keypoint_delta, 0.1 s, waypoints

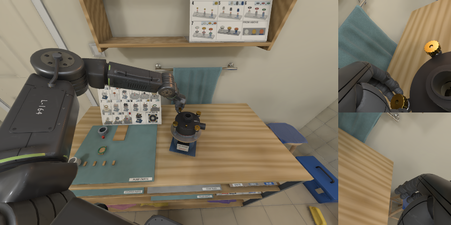R 478 233 146, 0 100 0, 31 0 95, 81, tips 13 -10 103, 18 89 104, 3 90 105, -11 90 102, -24 88 86. L 53 387 456, -2 100 -1, -60 -2 -80, 17, tips 13 -25 104, 20 -55 105, 5 -55 105, -8 -34 49, -18 -34 44. Base. Head 18 42. Camera 616, 0 67 74, 100 0 0

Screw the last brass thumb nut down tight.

R500500499501500501501500501 L498499499505501527503500482t501481493i498512496m500510496r500499498l500500500 B500500500 E499501
